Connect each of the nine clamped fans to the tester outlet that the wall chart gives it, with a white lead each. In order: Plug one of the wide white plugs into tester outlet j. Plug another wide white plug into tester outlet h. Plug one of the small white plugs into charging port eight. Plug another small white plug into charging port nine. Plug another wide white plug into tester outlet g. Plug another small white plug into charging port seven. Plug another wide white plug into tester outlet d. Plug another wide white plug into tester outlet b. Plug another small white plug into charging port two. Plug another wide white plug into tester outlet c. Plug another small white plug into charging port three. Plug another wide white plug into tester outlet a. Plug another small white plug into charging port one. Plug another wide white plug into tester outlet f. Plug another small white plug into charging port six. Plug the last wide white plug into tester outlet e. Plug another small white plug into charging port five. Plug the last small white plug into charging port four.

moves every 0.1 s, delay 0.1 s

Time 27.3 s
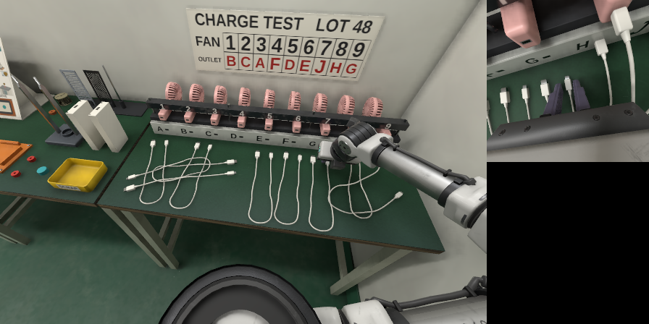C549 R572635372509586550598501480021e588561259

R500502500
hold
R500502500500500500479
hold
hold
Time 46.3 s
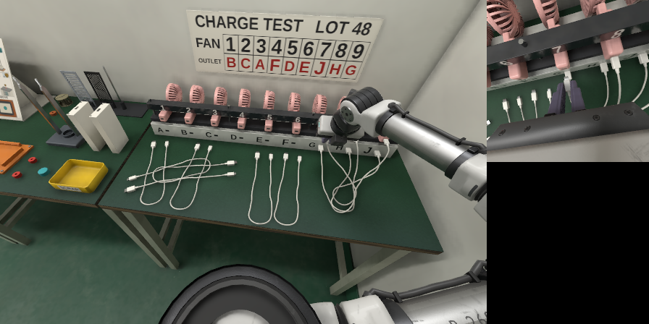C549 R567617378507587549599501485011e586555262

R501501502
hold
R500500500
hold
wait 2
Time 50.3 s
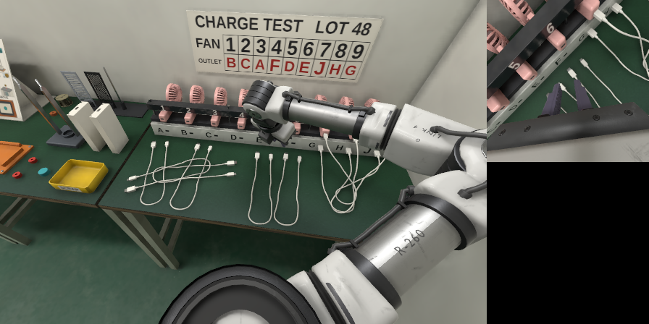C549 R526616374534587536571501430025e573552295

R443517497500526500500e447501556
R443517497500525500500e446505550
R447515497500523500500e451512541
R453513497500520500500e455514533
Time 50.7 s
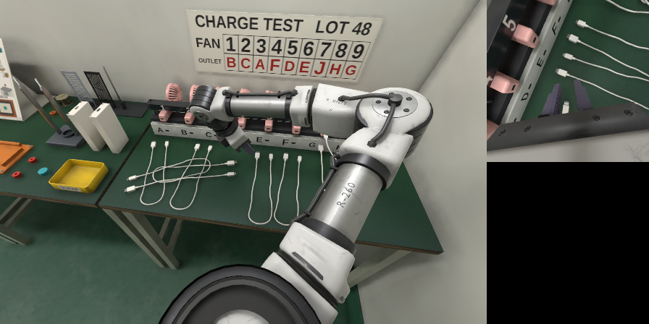C549 R502623373545587520540500408025e552554319

R464510497501516500500e463504522
R475508498501511500500e472496513
R486504499500506500500e483494506
R492503499499503501500
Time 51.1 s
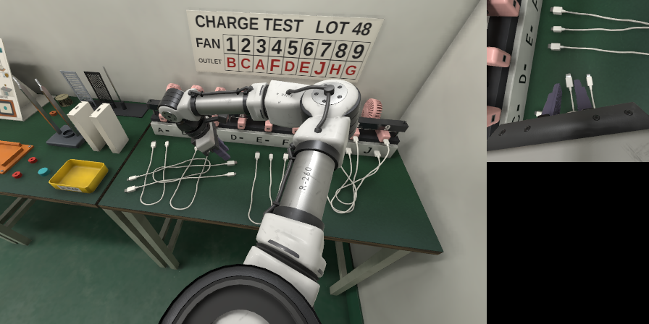C549 R486628372549587509517501401025e536556329

hold
hold
hold
hold
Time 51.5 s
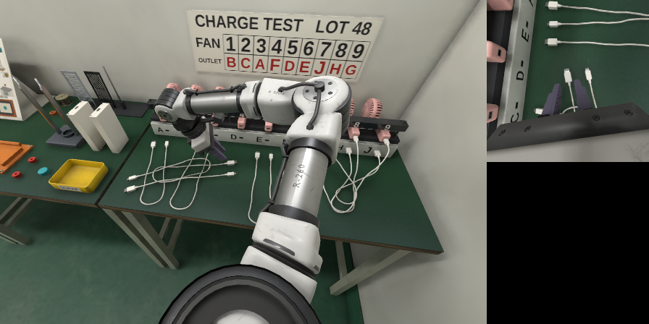C549 R484628372549587507514500401025e534556330

hold
R506506501
R511513501
R513519501500501500500
R510520501
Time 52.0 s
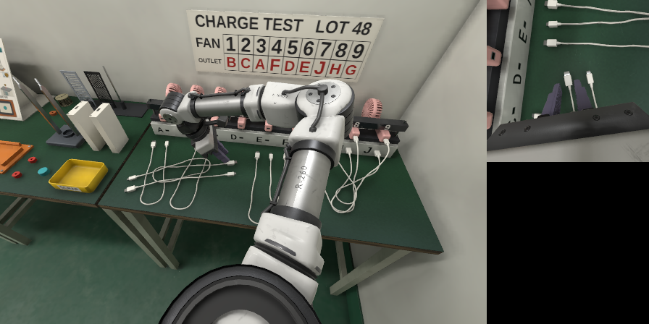C549 R486632372549587507514500401025e535557330

R506518501
R503513501
R501507500e500500500
hold
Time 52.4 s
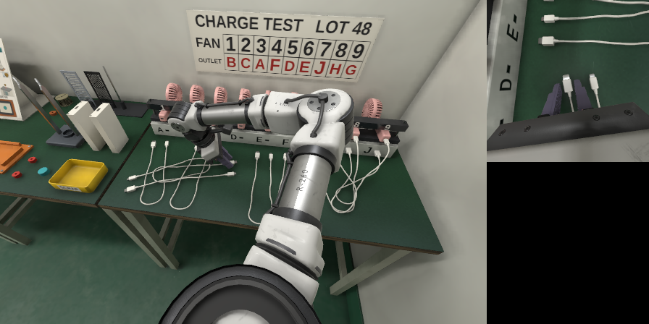C549 R489638372549587506513500401025e537561330

hold
R500501500500500501475
hold
R500501499500500500500
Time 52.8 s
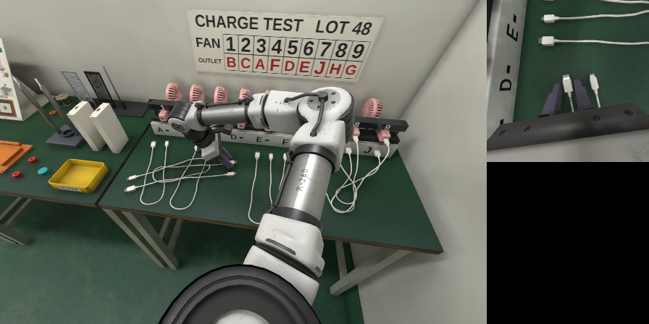C549 R489638372548587507513500401024e537560330

hold
R500501500
hold
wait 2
R501490501500499500500
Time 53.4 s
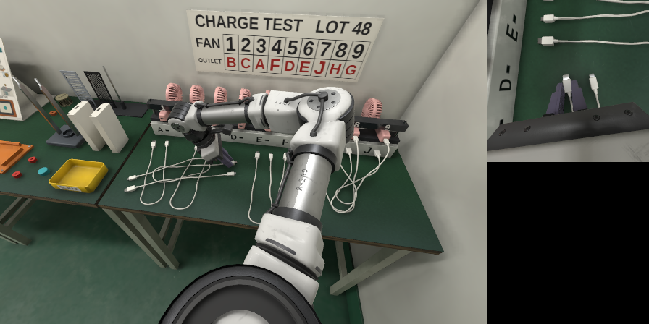C549 R489638372548587507513500401015e537560330

R501480502500496500500
R503479505500487500500
R506485509500477500500e512485490
R508493512500471500500e517486487
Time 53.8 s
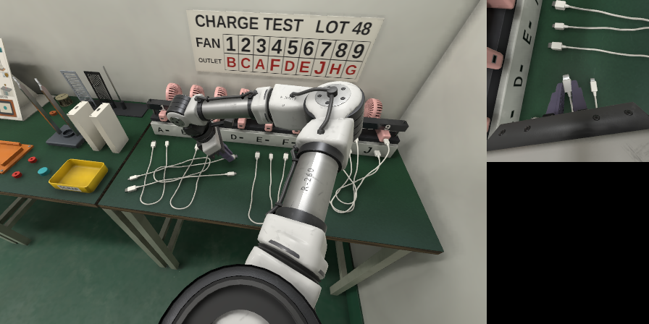C549 R490631374547587513526500404015e539557328

R508497513500468500500e521490485
R507499512500467500500e523494484
R506499512500467500500e525495482
R506499512500467500500e526496480
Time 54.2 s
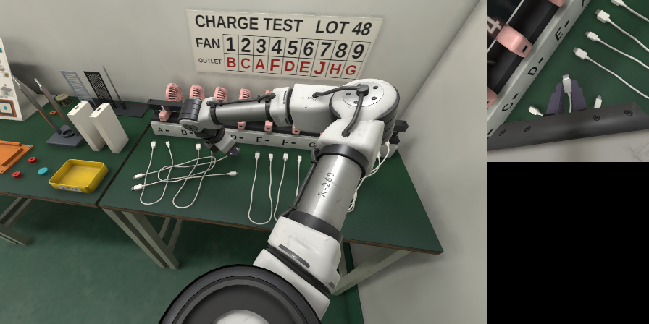C549 R493630379536587534567501426015e547553322

R506500511500467500500e526499479
R505500511500469501500e524499479
R505500510500472501500
R504501510501478500500
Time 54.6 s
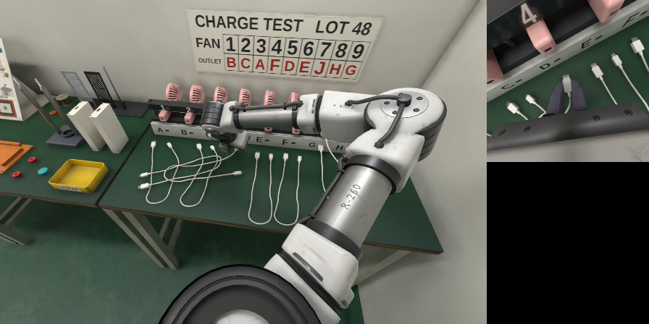C549 R495630384517587547593501464015e558551314

R503504510501484500500
R503505510500490500500
R502505508
R501503506500499500500
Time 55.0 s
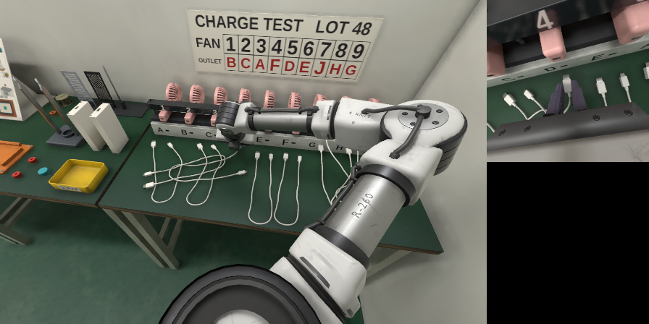C549 R497631388507586550599501484015e563554309

R500502503
R500501501
R500500500
hold
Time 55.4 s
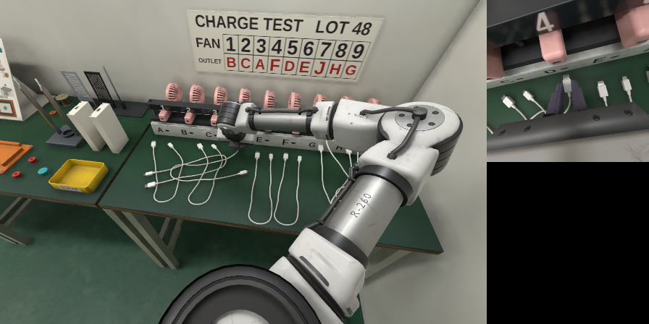C549 R497632389507586550599501485015e563555310

hold
hold
hold
hold
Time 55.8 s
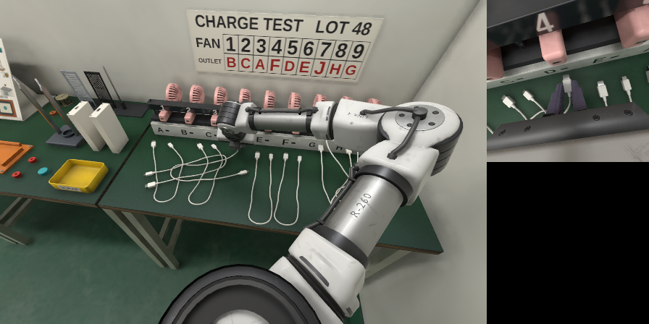C549 R497632389507586550599501484015e563555310

hold
hold
hold
R501500505
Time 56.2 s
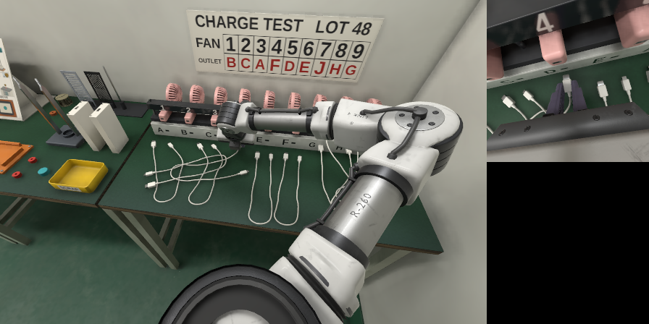C549 R497632389507586550599501484015e563555310

R502500509e498499502
R502500511e497499503
R502499511e497500503
R502500511e497502504
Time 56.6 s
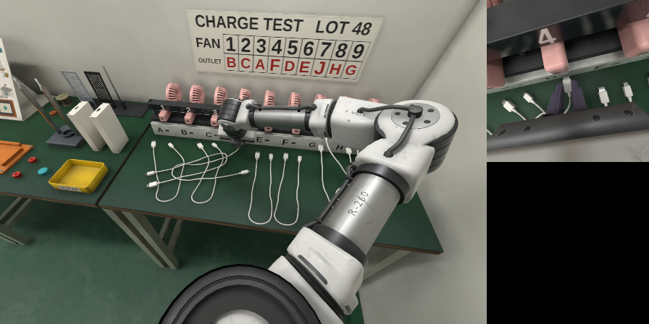C549 R497632393507587550599501485015e562555311

R502499512e497502504
R502500511
hold
R501500503
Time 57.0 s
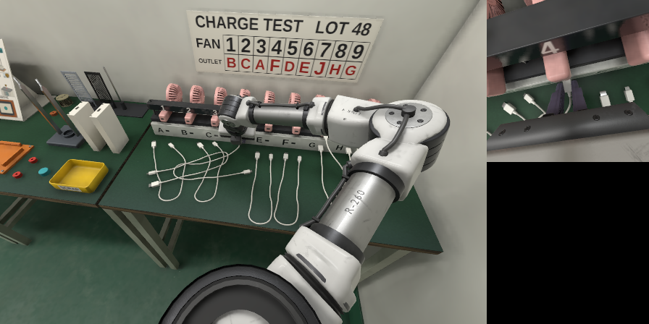C549 R498632395506587548599501485015e561555312

R501500499502500500500
hold
hold
R501499500500500500510
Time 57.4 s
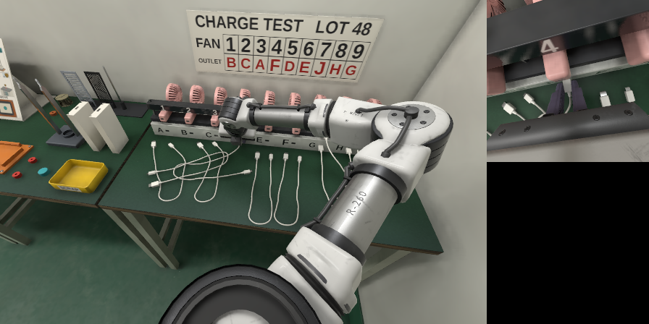C549 R498632395506586550599502485015e561556311

hold
hold
hold
hold
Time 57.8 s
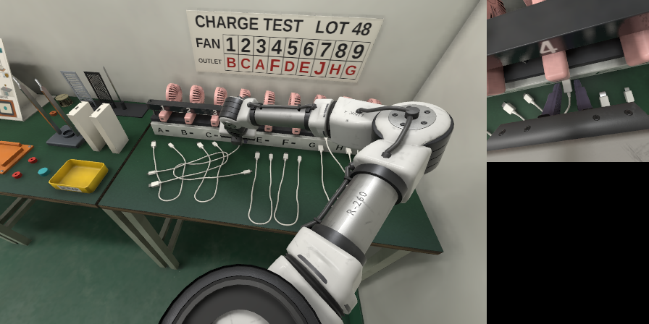C549 R498632395506586550599502485025e561556311

hold
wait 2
R498490494
R496480487500498500500
R487475480500490500500e505482487
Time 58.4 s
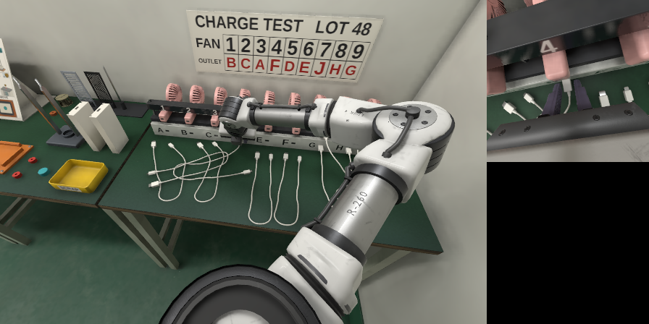C549 R498631394506586550599502485025e562555311

R477478476500481500500e509494487
R468488477500473500500e511512492
R464498479499468500500
R462503481500466500500
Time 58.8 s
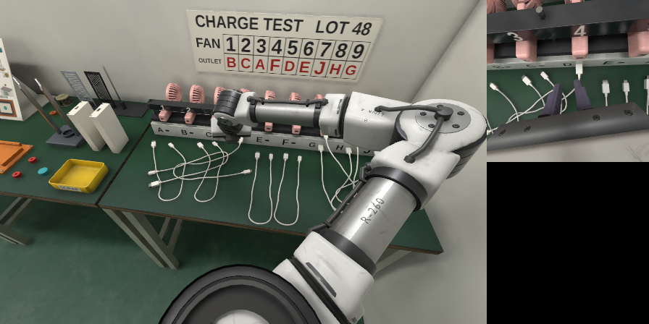C549 R489622385494586550599501510025e565553306

R462503480500466500500
R462504479500466500500e499511505
R462503479500466500500e496511508
R463503478500465500500e494512510
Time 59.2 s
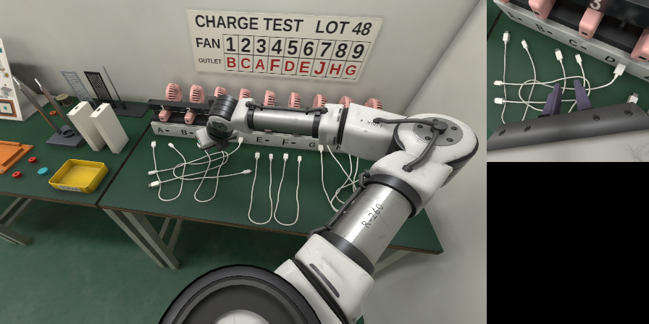C549 R473623376471586541583500557025e566558307

R464503478500465500500
R464503478500465501500
R464504478500466501500
R465504478500466500500e482520520
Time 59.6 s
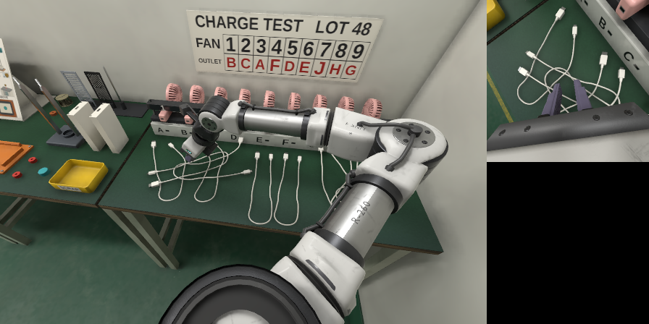C549 R457624367454586522544500590025e563565312

R466503477500466500500e478516521
R469503479500468500500
R473503481500472500500
R480503486500478500500
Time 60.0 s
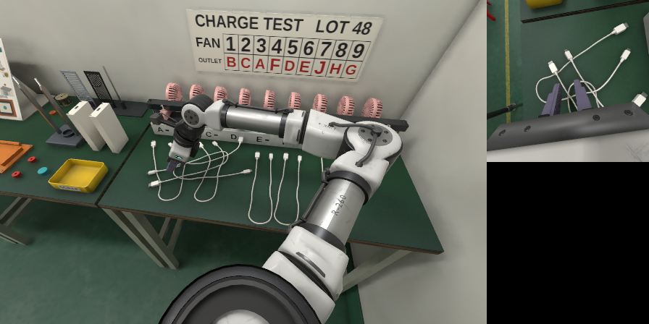C549 R443625358449586499497500600025e554572321

R486503490500485500500
R491504494500492500500
R495504497500496500500
hold
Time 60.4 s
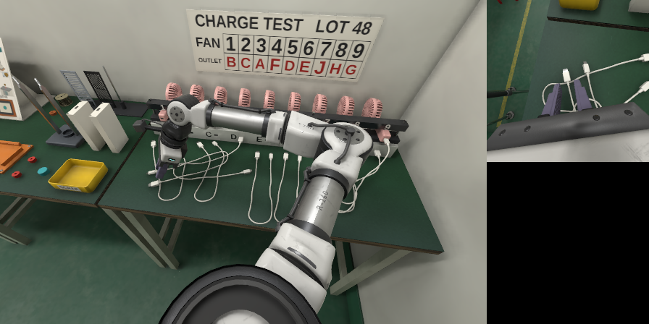C549 R436627353451586486473500596025e548576326

hold
hold
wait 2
R495506498501500497500e494494504
R491513496502500494500e484489509
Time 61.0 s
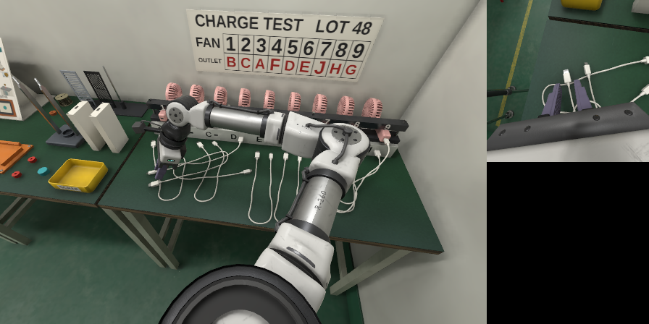C549 R436627353451586486472500596025e547577326

R489519495502500493500e482492510
R491522496501500495500e485499508
R495518498
R498513499500500499500
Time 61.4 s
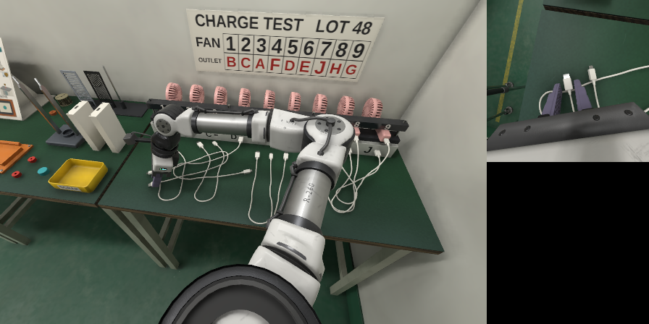C549 R431635351459590487472500596025e541574329

R499507499
hold
R500504499500500500475
hold
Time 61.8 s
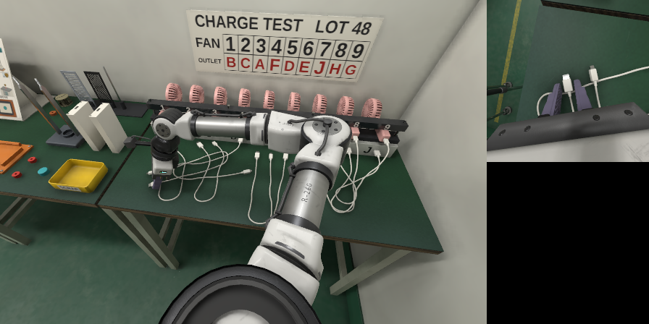C549 R431637351459590488472500596025e540575330

hold
hold
hold
hold
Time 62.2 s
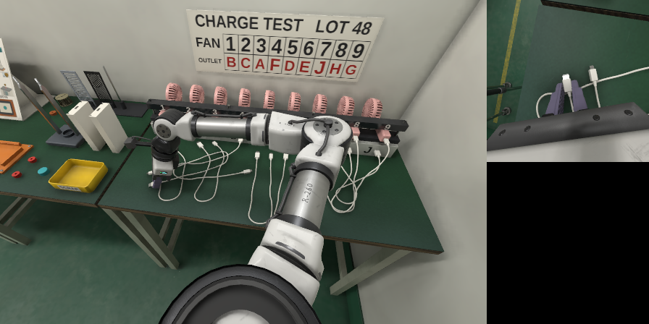C549 R431637351458590489472499596015e540575330

hold
hold
hold
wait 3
R500490501500501499500
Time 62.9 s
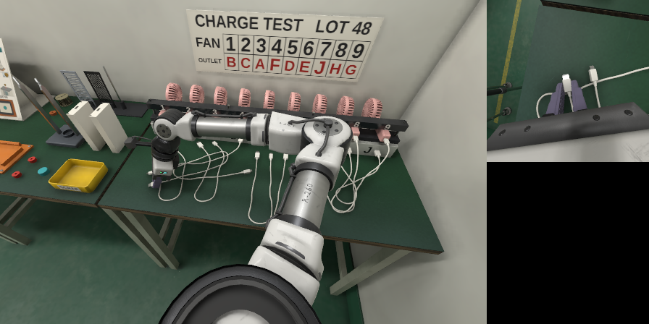C549 R431637351458590488472500596015e540576330

R501479504500505499500
R503479512500516501500e506484496
R506487521500527502500e511482493
R509495526500533502500e510484493
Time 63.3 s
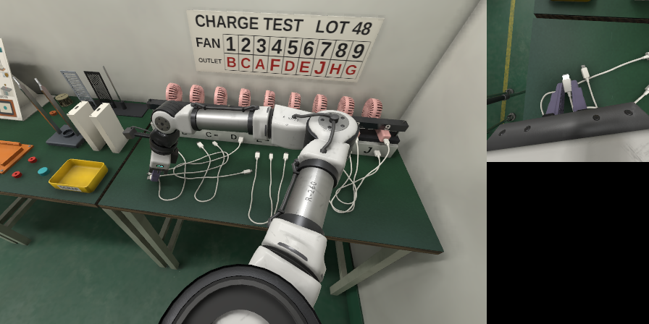C549 R432631354457590495488500599015e541572329

R509498527500535502500e508485494
R510499527500536502500e505484495
R511499527501536502500e500483497
R511500527501536502500e497484499
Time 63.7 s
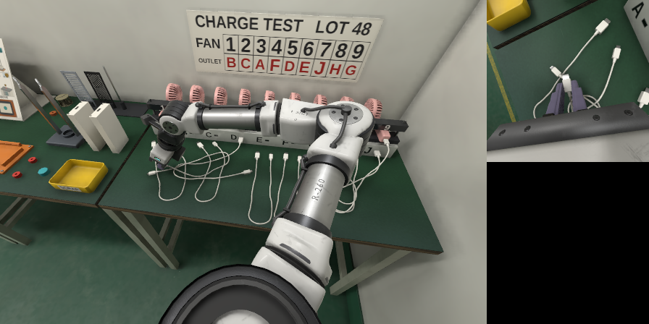C549 R436630366458589517539501592015e545565327

R512500527501536502500e494486501
R512499527502536502500e490490503
R513499527502536501500e487493505
R513499527502536501500e484495507
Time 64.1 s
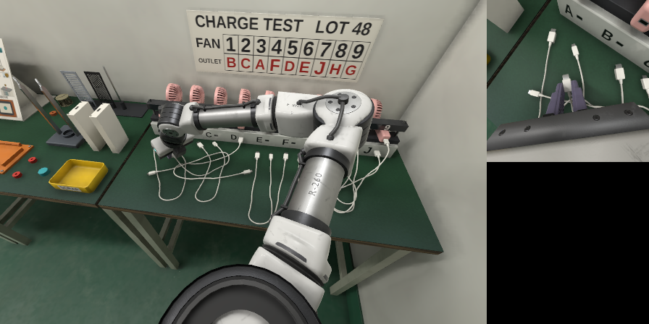C549 R441630377470588538580501560015e543559327

R513499526502536501500e481497509
R513500525503536500500e479499510
R513500523502534500500e477500510
R511502521502528500500e481501508
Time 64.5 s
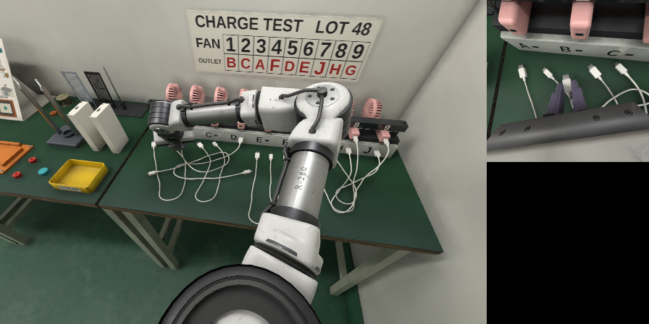C549 R447630388493586550599501513015e535558330

R510503519502521500500e483503507
R507505514501513500500e489505505
R504506510500506500500e494504503
R502505506
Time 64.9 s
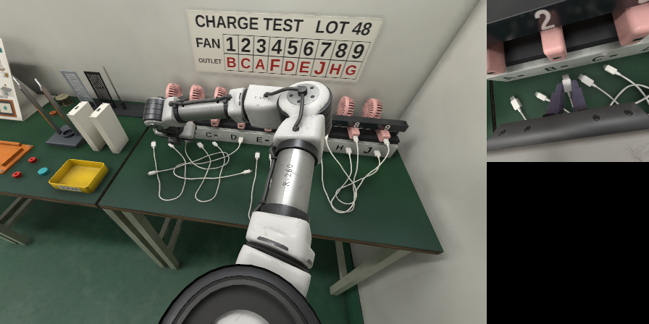C549 R450632395506586551599501485015e528559333

R501502503
R500501501
hold
hold
hold
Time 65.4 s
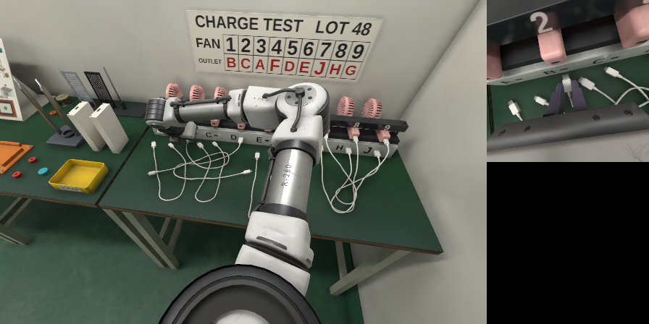C549 R451633396507586551599501485015e527560333

hold
R500497504
R501495508
R501496509
R501498508
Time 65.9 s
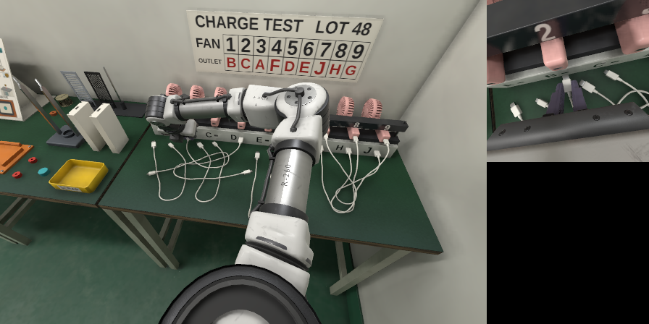C549 R451632398507586551599501485015e527560334

hold
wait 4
R500500500500500500500
R499501497499500501500
hold
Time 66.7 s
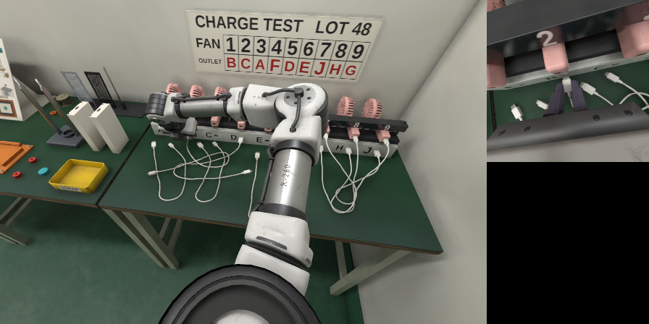C549 R451632399506586550599501485015e527561334

hold
hold
R501502500
R501503500
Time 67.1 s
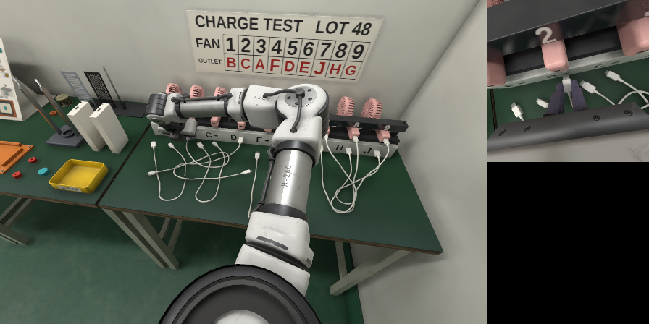C549 R451632398506587550599502485015e527561334

R501502504
R501501509
R501500511
R502500512
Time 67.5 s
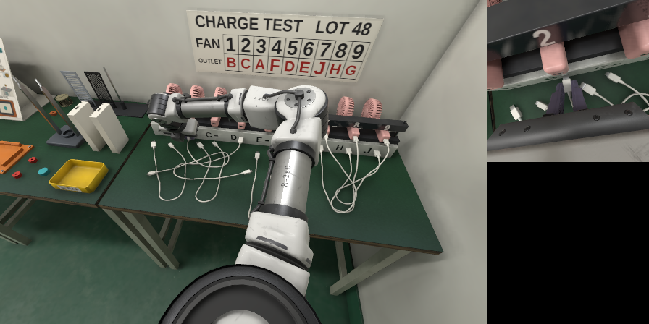C549 R451633400506587549599502485015e527562334

R502500511
hold
R501500503e498496500
R501500499
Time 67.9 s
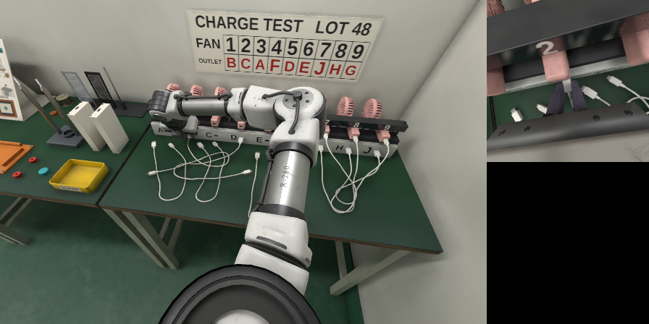C549 R451633402506588548599502485015e527563334

hold
R501500499
hold
hold
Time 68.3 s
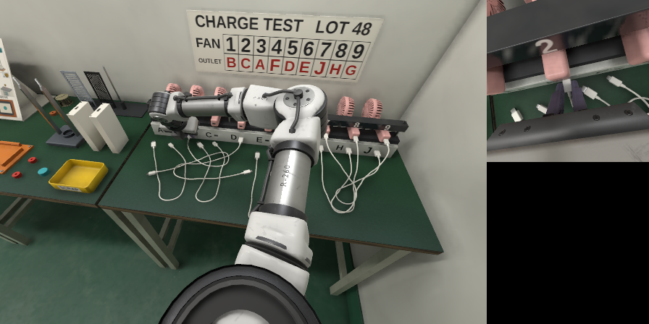C549 R451633401505587550599502485015e527562334

R501500500499501499510
hold
hold
hold
hold
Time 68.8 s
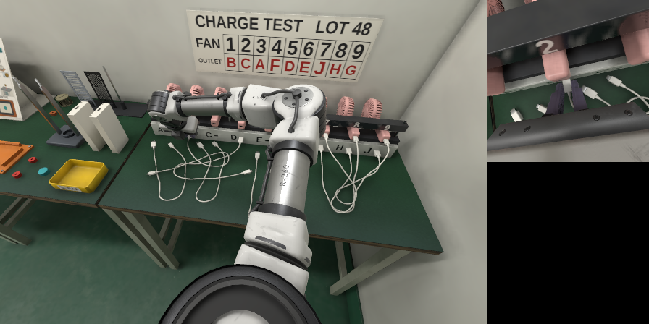C549 R451633401506587549599502485023e526562334

hold
hold
hold
R499489494
R501478487500497500500
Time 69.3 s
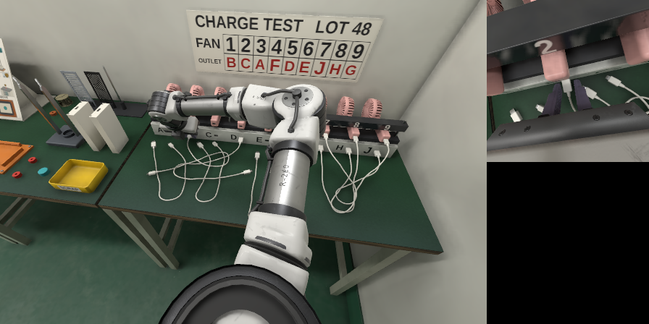C549 R451632401507587549599501484025e526562334

R511475483500488500500
R524481483500478500491e546486477
R534493488500470500500e557494470
R539503492500466501500e557504467
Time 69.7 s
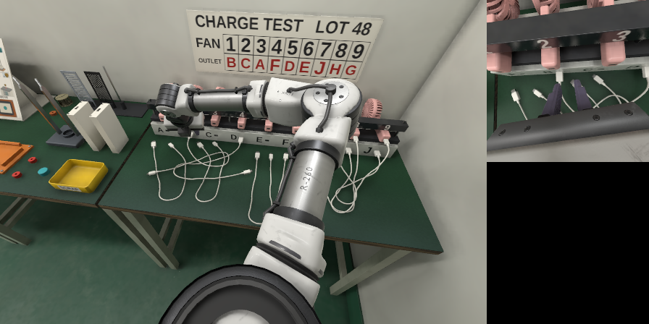C549 R456624395498587550600501501025e537556329

R539508494499466501500e552512467
R535508494500469501500
R527506496500476500500
R519506497500483500500
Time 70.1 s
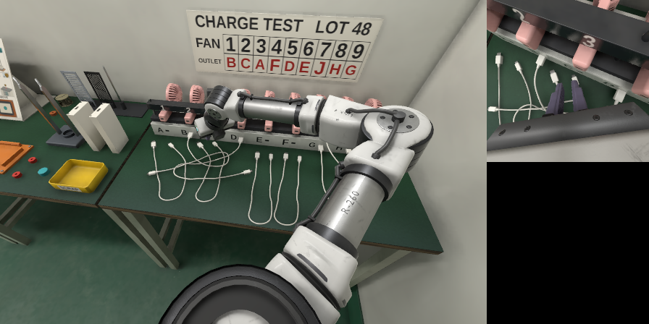C549 R473626392473586543586502551016e559560315

R511506498500490500500
R506505499500495500500
hold
hold
